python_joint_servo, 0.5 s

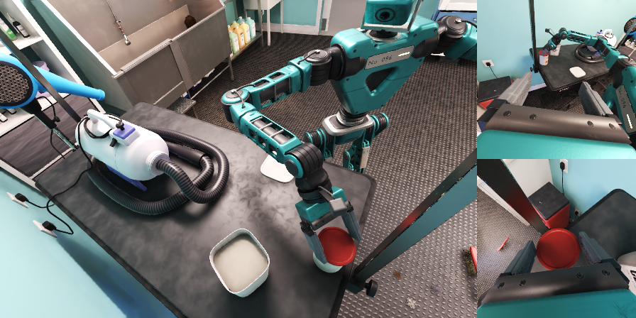R joints 88 76 -83 97 -95 54 8, 557 -393 117, 64 17 -75, 26 -97 0, 86. L joints 64 50 -12 131 -68 72 4, 317 97 345, 24 -91 -33, -97 -24 -4, 94. Torso joints 257. Camera 688 -570 637, -65 3 -76, 21 97 -15
right.servo_j([1.544, 1.323, -1.448, 1.691, -1.653, 0.948, 0.135])
right.gripper.move(0.086)
left.servo_j([1.116, 0.878, -0.212, 2.295, -1.187, 1.261, 0.074])
left.gripper.move(0.094)
torso.move(0.257)

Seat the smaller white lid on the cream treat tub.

right.servo_j([1.496, 1.381, -1.456, 1.753, -1.686, 0.820, 0.153])
right.gripper.move(0.076)
